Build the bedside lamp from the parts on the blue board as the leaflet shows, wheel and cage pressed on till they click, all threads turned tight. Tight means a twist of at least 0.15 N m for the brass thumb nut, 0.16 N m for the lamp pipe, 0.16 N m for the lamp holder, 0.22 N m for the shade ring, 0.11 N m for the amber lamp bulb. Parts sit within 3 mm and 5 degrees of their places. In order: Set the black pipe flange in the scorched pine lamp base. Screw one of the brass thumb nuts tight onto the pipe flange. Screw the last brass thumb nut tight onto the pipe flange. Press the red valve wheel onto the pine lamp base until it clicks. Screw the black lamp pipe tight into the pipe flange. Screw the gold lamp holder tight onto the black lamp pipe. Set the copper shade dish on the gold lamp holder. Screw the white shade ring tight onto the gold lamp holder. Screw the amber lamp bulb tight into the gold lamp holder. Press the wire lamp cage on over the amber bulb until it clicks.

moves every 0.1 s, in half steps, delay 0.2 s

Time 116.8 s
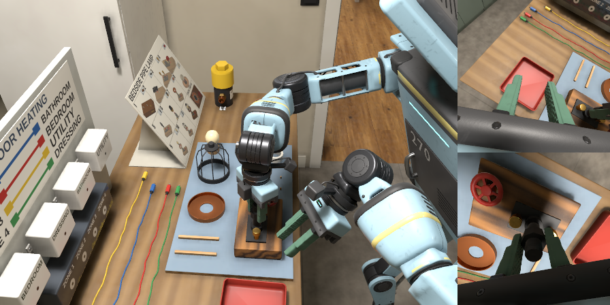C540 R511707434500600500532500405032e538664505 L522676384432571481473499596035e586649324

R502500499502612499500e502510496
R503500500502612499500
R503500500502614499500
R503500500502614499500e503510495
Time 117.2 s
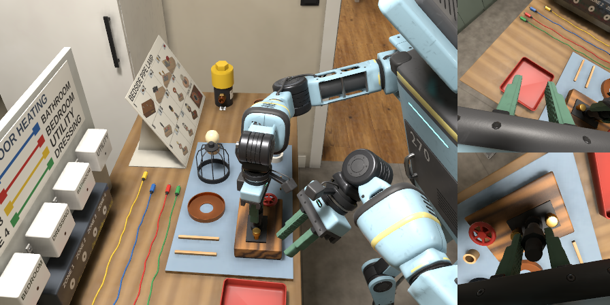C540 R511708434500600500450500414032e538666505 L522676384432571481473499596035e586649324

R503500500502612499500
R502500499502604499500
R502500499502566499500
R502500499502524499500
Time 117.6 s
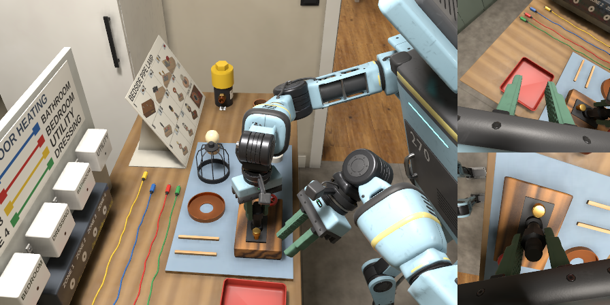C540 R511708434500600500404500470032e539668504 L522676384432571481473499596035e586649324

hold
hold
R502500499502468499512
R502500499502434499500
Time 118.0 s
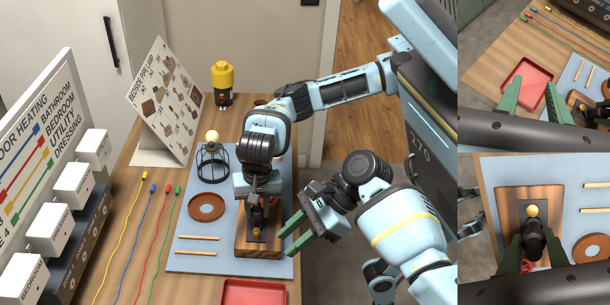C540 R511708434500600500401500490032e539670503 L522676385432571481473499596035e586649324

R500500500502412499500e495482504
R500500500500400500500
R500500503500394500500
R501500502499392498500
